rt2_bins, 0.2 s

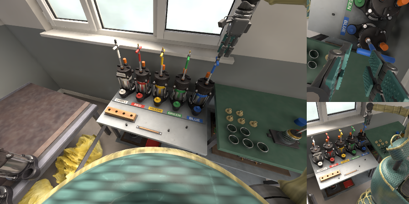R 716 -354 546, 0 0 -100, 97 -26 0, 32. Base. Camera 126 1 821, 64 2 -77, 3 -100 0

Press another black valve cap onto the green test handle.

0 101 141 105 128 128 128 182 128 128 128
